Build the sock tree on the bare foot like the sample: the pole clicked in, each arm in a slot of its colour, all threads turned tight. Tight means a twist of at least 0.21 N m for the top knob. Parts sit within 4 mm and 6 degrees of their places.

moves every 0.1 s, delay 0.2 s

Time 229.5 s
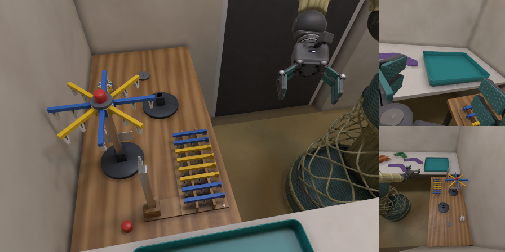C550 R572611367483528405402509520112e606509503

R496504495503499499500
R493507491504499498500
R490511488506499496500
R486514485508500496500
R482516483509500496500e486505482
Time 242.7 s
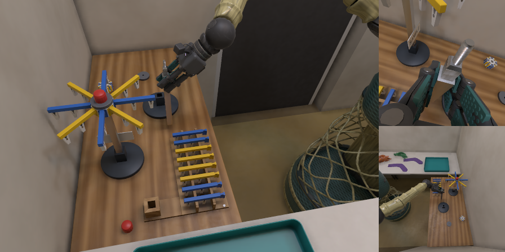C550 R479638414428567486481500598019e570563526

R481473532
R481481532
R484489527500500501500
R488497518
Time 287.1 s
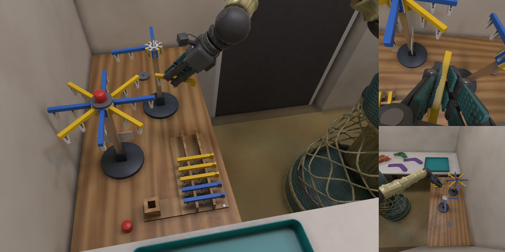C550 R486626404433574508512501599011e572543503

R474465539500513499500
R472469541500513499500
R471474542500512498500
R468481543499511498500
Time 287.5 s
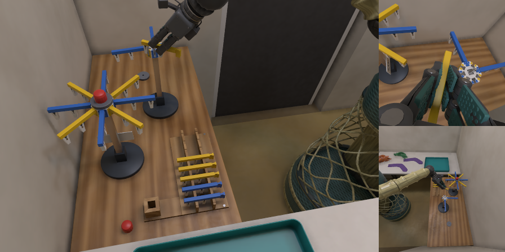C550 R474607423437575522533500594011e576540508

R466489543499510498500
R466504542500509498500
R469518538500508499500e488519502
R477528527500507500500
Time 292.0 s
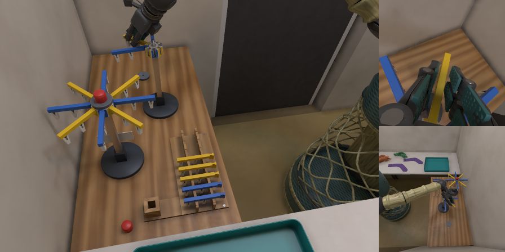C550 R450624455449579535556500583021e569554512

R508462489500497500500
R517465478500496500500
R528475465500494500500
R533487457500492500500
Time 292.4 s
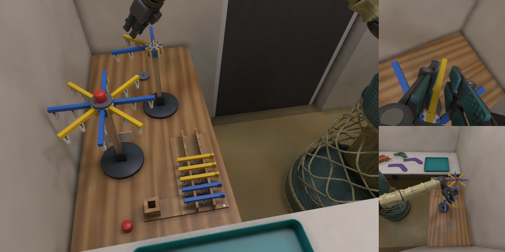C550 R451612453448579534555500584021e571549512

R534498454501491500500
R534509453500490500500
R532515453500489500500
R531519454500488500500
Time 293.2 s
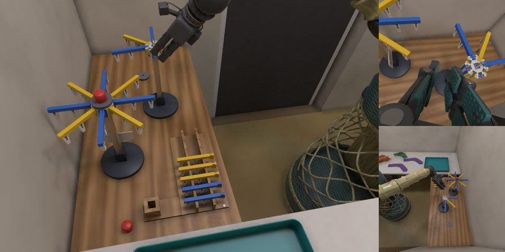C550 R479614415440578518528499596021e575541506

R523535459500487500500
R521538461499488500500
R519540462499488499500e485516481
R517543464500489499500e484518480
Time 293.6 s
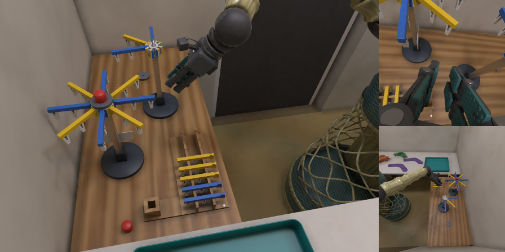C550 R490628397438578507510499600021e571543498

R515545465500490500500
R514547467499490500500
R512548471499491500500
R508546478500493500500
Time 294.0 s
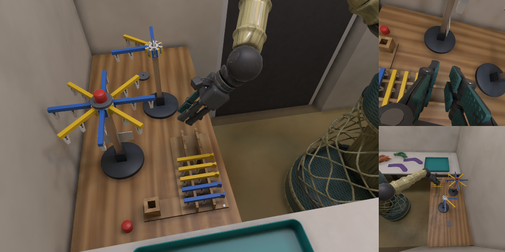C550 R498647381438578496493499600021e564550488

R505541484500495500500
R503531491499497500500
R502520497
R501510499
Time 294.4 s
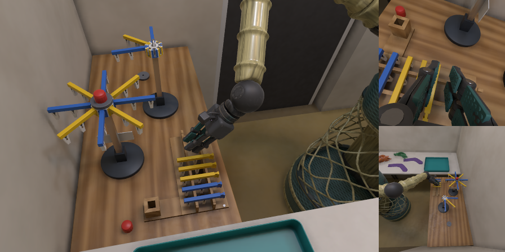C550 R502667370439579490483499598021e558560478

R500504500500499500500
R500500500
hold
hold
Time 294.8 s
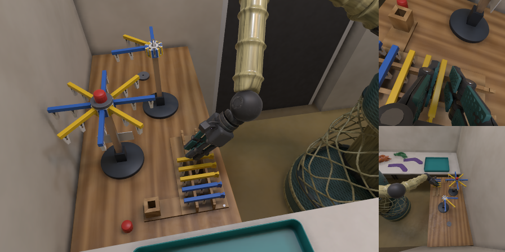C550 R502673369439578488481500598021e556563476

R500503500
R500508500
R500513501500500499500
R500517501
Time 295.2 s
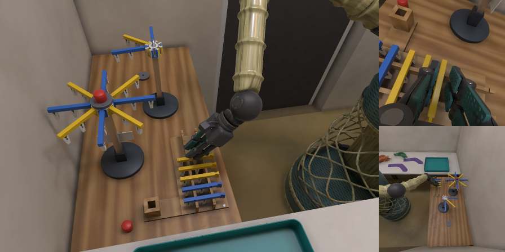C550 R502674369439578488481500598021e556563476

R500516501
R500513500
R500508500
R501503500500500500479
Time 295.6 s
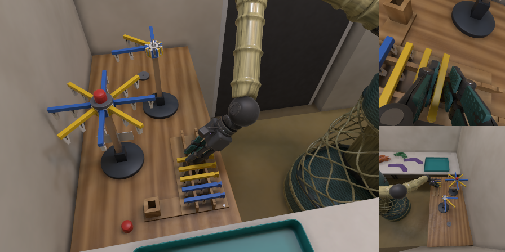C550 R502680370440579488481500598021e555567475

hold
hold
hold
hold
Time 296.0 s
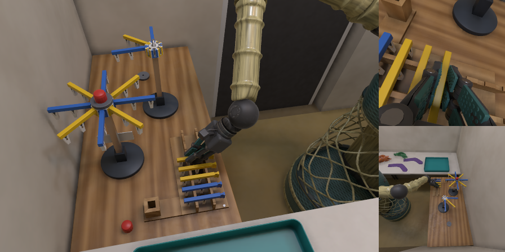C550 R502682370440579488481500598011e554568475

R500493500
R500481500
R500468502
R501460505500498500500
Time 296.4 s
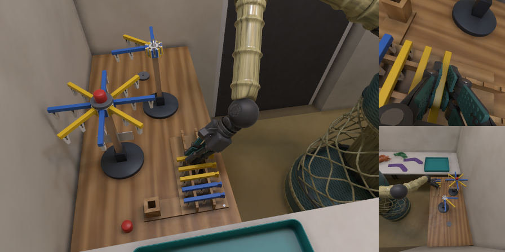C550 R502680370440579488481500598011e555568475

R501455512500495500500
R499451522500492501500
R496450529499490502500
R494451533499488502500
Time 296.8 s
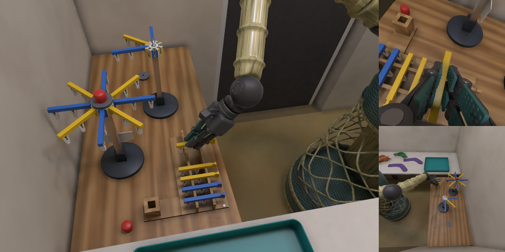C550 R502662374440579485476500597011e559559483

R491453534499487502500
R488455535499486502500
R485457536500485501500
R481458536500485500500
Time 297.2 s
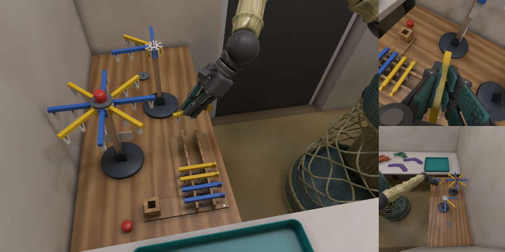C550 R499641388441576473458500591011e568551507

R477461536500485500500e516514544
R473463535500485500500e511521538
R467467535501485499500
R463471533502485499500
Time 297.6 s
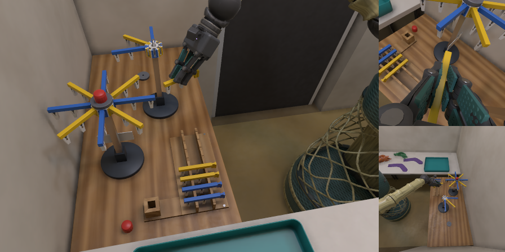C550 R490622405449576460438500579011e577553528

R458477530502487499500
R454483527502489499500
R455494522501490500500
R462507515501493500500
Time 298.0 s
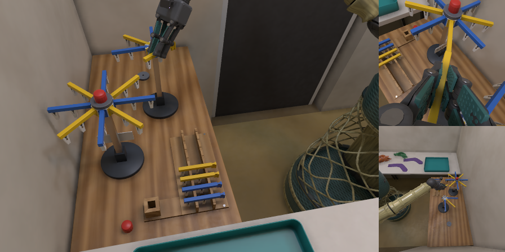C550 R472611419460578452424500564011e577563536

R474514508501496501500
R489514501500498501500
R499509499
hold
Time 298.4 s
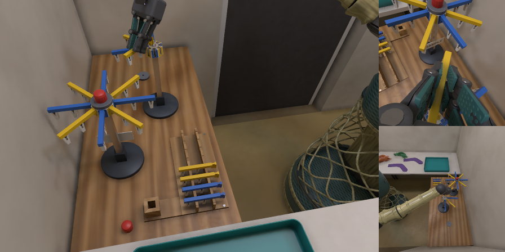C550 R458613425465579449418500557011e571570532

R501500499
hold
hold
hold
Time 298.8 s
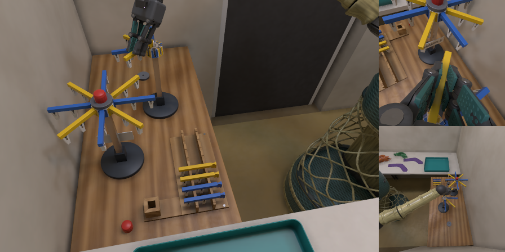C550 R457616425465579449418500557011e571571532

hold
R498500500
R496501500
R495501500500499500500
R497502500
R500504500
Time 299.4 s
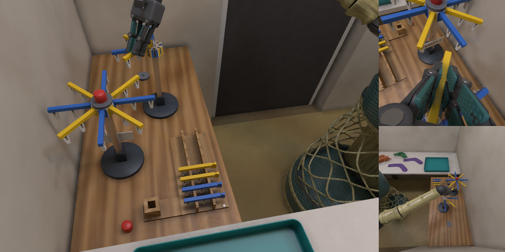C550 R456616425465579449418500557011e570571531

R501505500
R501505499
R500505499
R500505500
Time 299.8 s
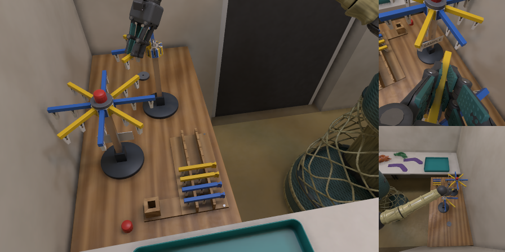C550 R455618425466579449417500556011e570572531

R501505500
R501505499
R500505499
R500505500
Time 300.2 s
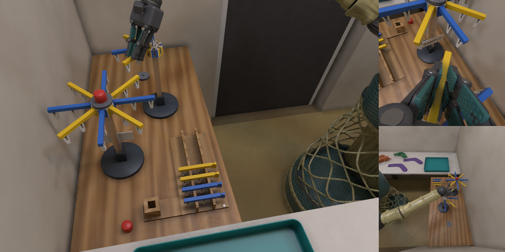C550 R455620425466579449417500556011e569573531

R501505500
R501505500
R500505500
hold
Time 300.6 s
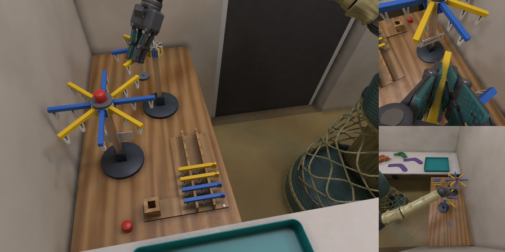C550 R455622425466579449417500556011e569574531

R501499499
hold
R500499500
hold
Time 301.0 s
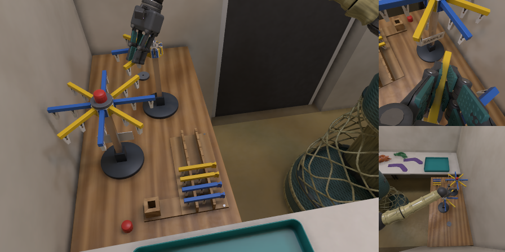C550 R455624425466579449417500556011e569574531

hold
hold
R501500500500500500510
hold
hold
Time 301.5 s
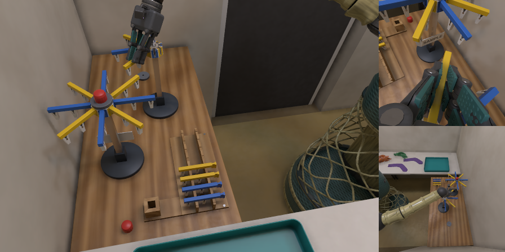C550 R455623425466579449417500556011e569574531

R500499499
R500496499
R501485499
R503474497501498500500
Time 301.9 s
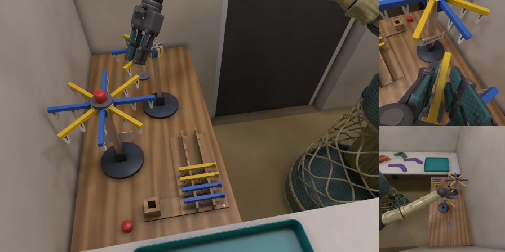C550 R455624426466579449417500556021e569574531

R510467491502493500500
R519467481503487499500
R531479470505480497500
R539493461507473497500
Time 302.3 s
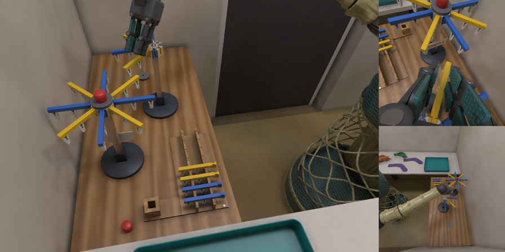C550 R457614424468579448415500552021e569571530

R541506456509467498500
R541514457510464498500
R538520459510463499500
R534524462510462501500
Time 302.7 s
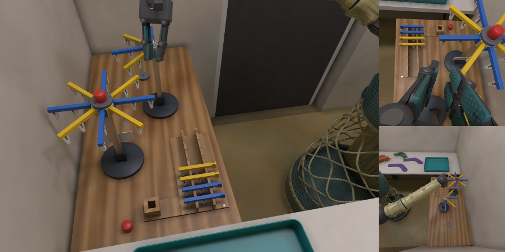C550 R475610406495587450400499509021e566569521

R531527464510462502500
R528529466510462504500
R526531468509462505500
R524534470508463506500
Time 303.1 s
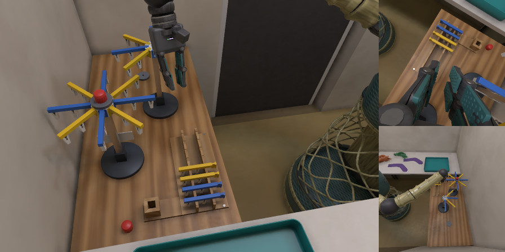C550 R490621390516593468412499453021e558571504

R521537470507463508500
R520540470506463509500
R519544471505464510500
R517548472503465510500e495510475
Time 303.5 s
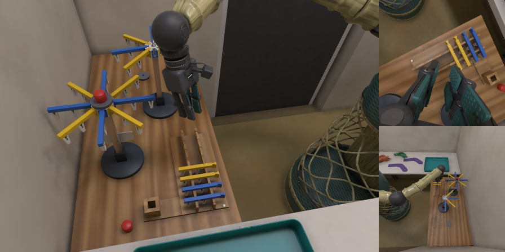C550 R499635379519597488445500416021e554574487

R514550475501468509500
R511550478500473508500
R507544484499479507500
R504537491499486505500
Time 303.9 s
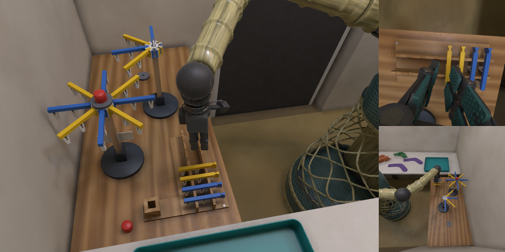C550 R507659365506600501501501400021e551579475

R502526496499493502500
R501516499
R500506500500500500500
hold
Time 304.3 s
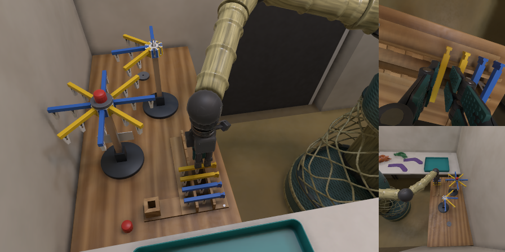C550 R508674362500600500519500402021e549586472

hold
R500501500
R499506499
R499511499
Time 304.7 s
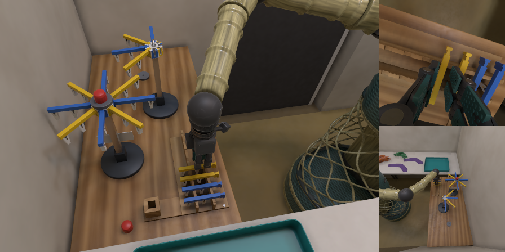C550 R508675362500600500519500402021e549587471

R499513499
R499512500500501501500
R500507500
R501502500500500500479
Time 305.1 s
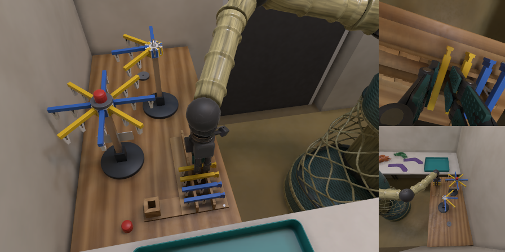C550 R508679361500600500519500402021e548589470

hold
hold
hold
R500498500
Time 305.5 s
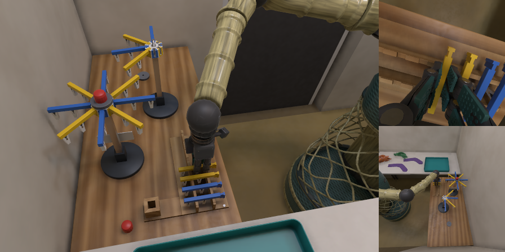C550 R508681361500600500519500402012e548590470

R500488500
R500476500
R501466503500503500500
R502462508500508500500
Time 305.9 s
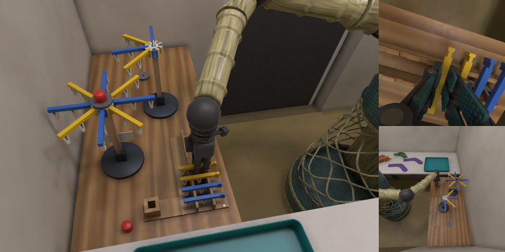C550 R508677361500600500519500402011e548589471

R502458519500514500500
R502455529500520501500
R502455537500525501500
R501458540500528500500
